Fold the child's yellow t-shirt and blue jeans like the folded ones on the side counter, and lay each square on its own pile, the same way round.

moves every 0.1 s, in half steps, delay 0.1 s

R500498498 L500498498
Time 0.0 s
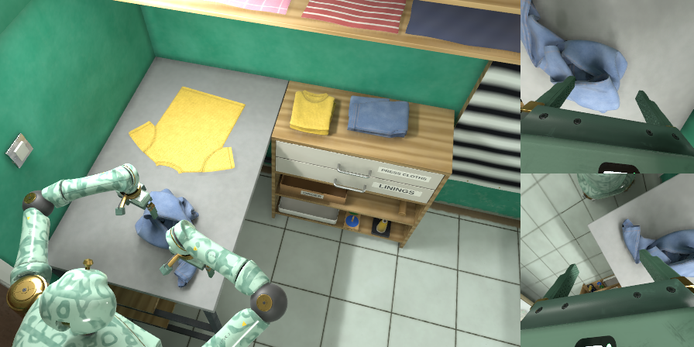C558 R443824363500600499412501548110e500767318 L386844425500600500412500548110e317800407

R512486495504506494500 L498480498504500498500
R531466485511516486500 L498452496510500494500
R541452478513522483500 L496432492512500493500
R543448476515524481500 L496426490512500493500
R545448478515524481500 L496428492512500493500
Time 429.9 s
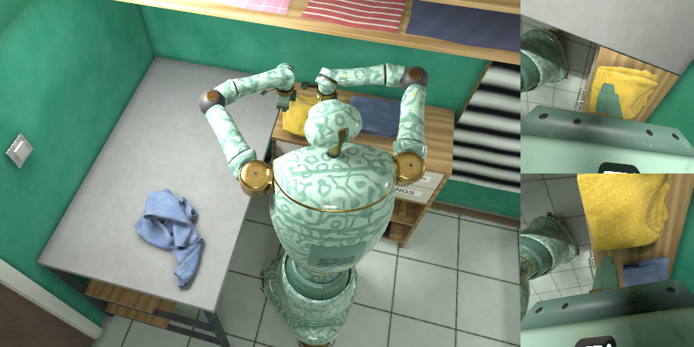C558 R558837527502599513515487598000e626769503 L518836533502599513516487598000e454778491

hold
hold
R500514492512502499513 L500514492512500499513
R501528482524502495525 L501526484524502495525
R499532478528502495500 L499530480528504495500
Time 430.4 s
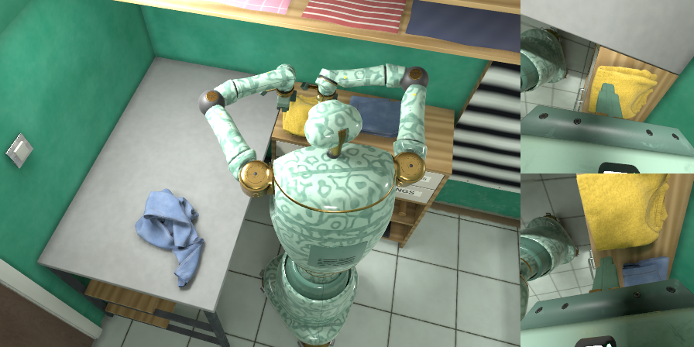C558 R558839525503598519516481597021e626769503 L519838532502598519516481597023e451781490

R499532478528502495512 L499532482528502495513
R499532478526502495500 L503532482526502493500
R499532480526502495513 L503530482526502493512
R499532478528502495500 L501530482528502495500
R499532478528502495503 L499530482528502495503
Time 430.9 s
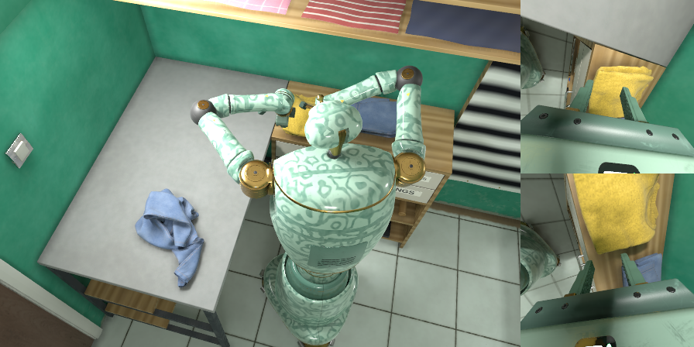C558 R558848520508590544516455588050e618768504 L519847527508590544516456588050e445789487

R499536482528502493500 L499536484530502493500
R499542486530502493503 L499542488532502493503
R497544486532500493500 L499542488532500493500
R499542486532500493500 L499538488532500493500
R498524490520500497500 L500522490520500495500
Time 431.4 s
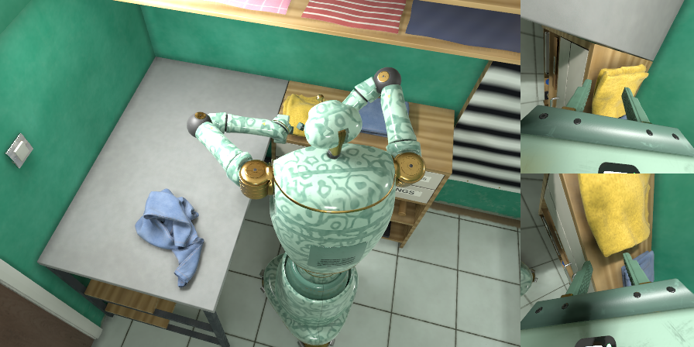C558 R558859516513573567513431571056e596772504 L518858523513573567514432572056e441804483

L500508496508500498500
R502500500500500500500
R502500500
hold
hold
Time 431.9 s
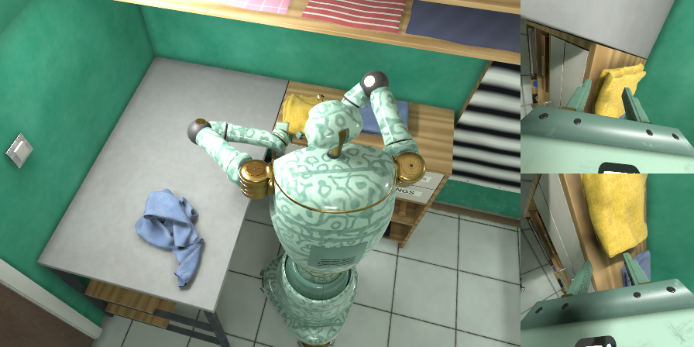C558 R558861515514568572513427567056e594773504 L518860523514568572513427567056e441806483

L500498500
hold
hold
R504506510504498500494 L502506508502500498494
R505512520506498498488 L503514516506498498488
R505516522508498498500 L505518518508498498500
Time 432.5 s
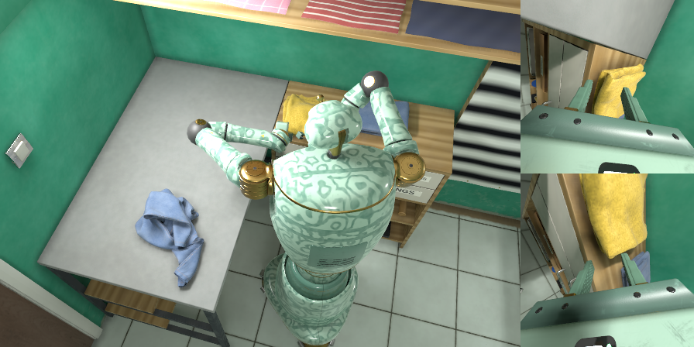C558 R558862517514567573512425566044e594774504 L519861525514567573512426566044e441808483

R507516522 L507514518506498498500
R507510522504498500500 L507510518
R507506522502500500497 L505506522502500500497
R505504522 L503504522
R503504520 L505504520
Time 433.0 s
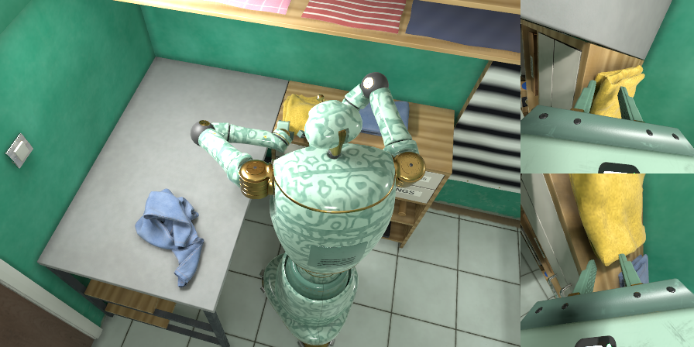C558 R560865524513564575511423563041e595776505 L520864530514564575511424564041e443810484

R505504520 L505504522
R505504520 L505502520e510494508
R503502512 L503500512e506492506
hold
hold
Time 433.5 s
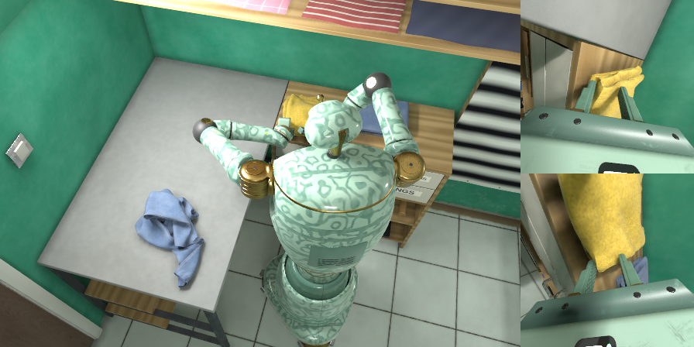C558 R561866528513564575511424563041e597777505 L521865535514564575511423563041e445809485

R500498500500500500488 L500500498500500500488
hold
hold
L500498500
R500500500502500500490 L500498500500500500490
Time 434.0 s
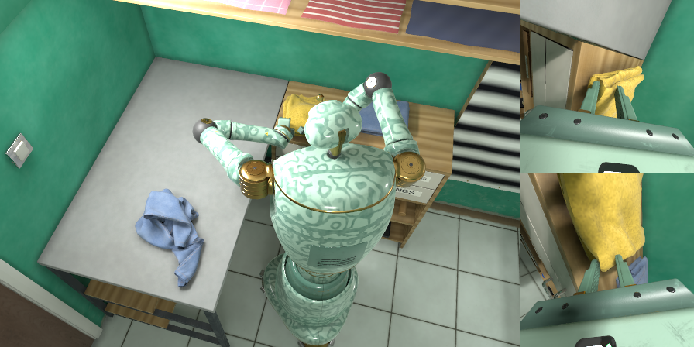C558 R561866528513564575511424563029e598776505 L521865535514564575511424563029e445809485

R500500500
R500498500500500500497 L500500500500500500497
hold
hold
R500500498500500500492 L500498498500500500492
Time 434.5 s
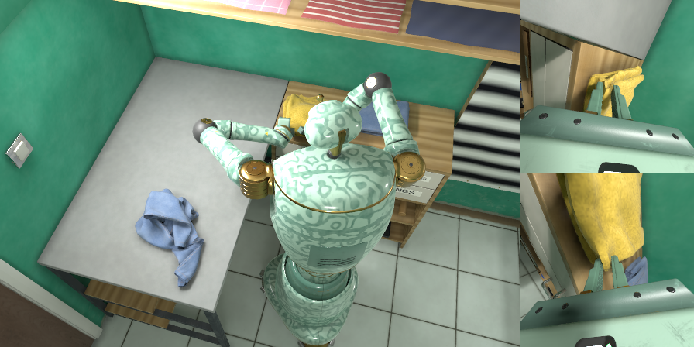C558 R561866528513564576511423563009e597776505 L521865535514564575511424564008e445809485

hold
hold
L500500500
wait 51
R500478502496500500500 L502478500498500502500
R500456504494500500500 L502456502494500502500
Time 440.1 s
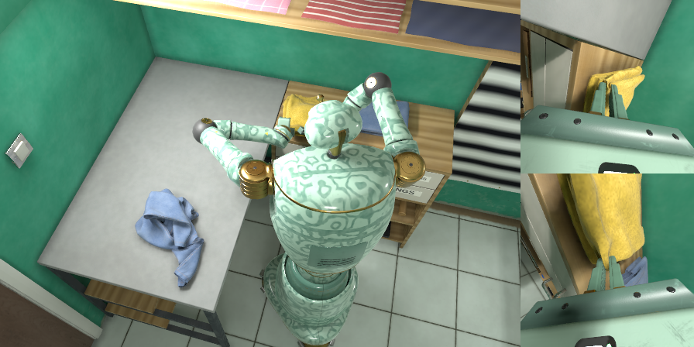C558 R561866528513565575511424564009e599775505 L521865535513565575511424564008e445808486

R502446504494500502500 L502446504494500502500
R502448502492498502500 L502446504494500502500
R502448504492498502500 L502448504492500502500
R502448506492500502500 L502448504492500502500
R502446510490500502500 L502446510490498502500
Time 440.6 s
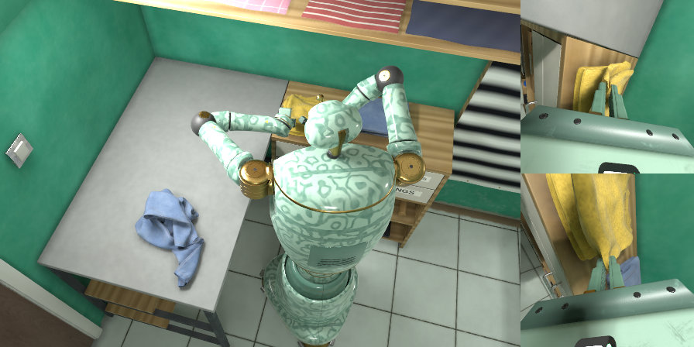C558 R561852529512570570512429569009e608765503 L521851536513570570512428569008e445797487

R503444516488500501500 L503444516488498503500
R505442522486500503500 L505442520486500503500e514442507
R505442522484500503500 L505442520484500503500
R505442520486498501500 L503440520484498503500
R503440520486498501500 L503442520486498503500
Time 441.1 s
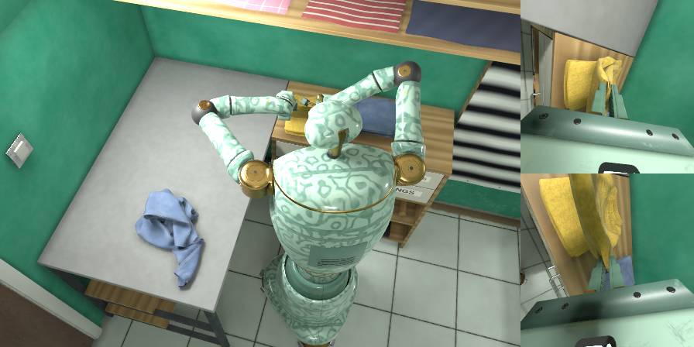C558 R562837534510579561513438578009e620758499 L522836541510579561513438577008e448783488

R503446524484500503500 L503448522486500503500
R505452526484500503500 L505452524484500503500
R505454526484500503500 L505454526484498503500
R505452526484498503500 L505452526484498501500
R505452524484498503500 L505452524484500501500
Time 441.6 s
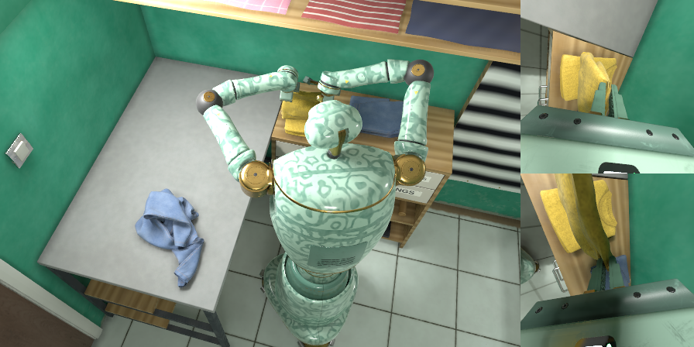C558 R563823541508587548514451586009e626755497 L523822548507587549514451586008e455774490

R505456522486500503500 L503456522486500503500
R503474514492500502500 L503474512492500502500
L502490504
R498498498
hold
